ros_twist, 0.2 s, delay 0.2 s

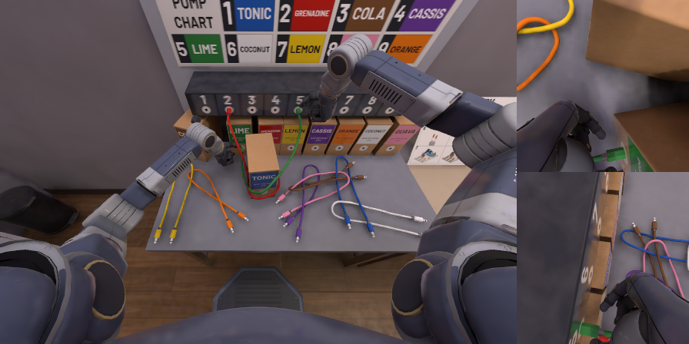R 638 -170 1060, 54 55 -64, -12 -70 -70, 22, tips 11 22 123, 15 75 126, 7 44 66, -10 42 59, -22 40 54. L 616 99 874, 58 -66 -48, 12 -51 85, 23, tips 11 -21 124, 15 -75 125, 6 -44 67, -10 -41 59, -22 -40 54. Base. Head 0 55. Camera 108 0 1441, 57 0 -82, 0 -100 0

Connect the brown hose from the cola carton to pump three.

right_twist: {linear: {x: -0.151, y: -0.024, z: 0.013}, angular: {x: -0.29, y: -0.15, z: 0.94}}
right_gripper: {position: 0.026}
right_thumb: {thumb_x: 0.000, thumb_y: 0.000, thumb_z: 0.000}
right_index: {index_x: 0.000, index_y: 0.000, index_z: 0.000}
right_middle: {middle_x: -0.001, middle_y: 0.001, middle_z: 0.010}
right_ring: {ring_x: 0.000, ring_y: -0.012, ring_z: 0.014}
right_little: {little_x: -0.004, little_y: -0.001, little_z: 0.005}
left_twist: {linear: {x: -0.160, y: 0.032, z: 0.153}, angular: {x: 0.08, y: -0.15, z: -0.40}}
left_gripper: {position: 0.026}
left_thumb: {thumb_x: 0.000, thumb_y: 0.000, thumb_z: 0.000}
left_index: {index_x: 0.000, index_y: 0.000, index_z: 0.000}
left_middle: {middle_x: 0.000, middle_y: 0.000, middle_z: 0.000}
left_ring: {ring_x: 0.000, ring_y: 0.001, ring_z: 0.009}
left_little: {little_x: 0.001, little_y: 0.003, little_z: 0.008}
cmd_vel: {linear: {x: -0.002, y: 0.000}, angular: {z: 0.00}}
head: {pan: 0.00, tilt: 0.00}
